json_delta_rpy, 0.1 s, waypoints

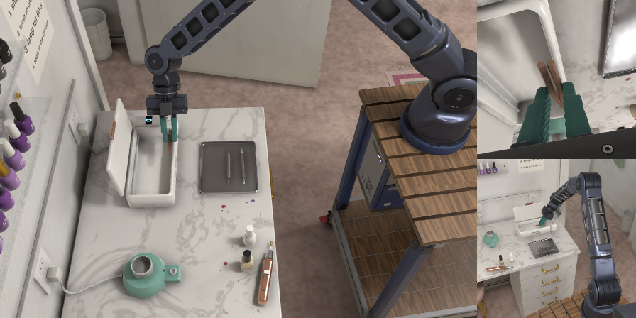R 934 -123 100, 6 53 -84, -99 11 0, 15. Camera 872 789 1198, -9 -59 -80, -99 15 0

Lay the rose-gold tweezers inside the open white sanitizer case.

{"arm": {"position": {"x": 24.8, "y": -8.8, "z": -6.2}, "rotation": {"roll": 0.0, "pitch": -0.1, "yaw": -0.7}, "grip": 0.10}}
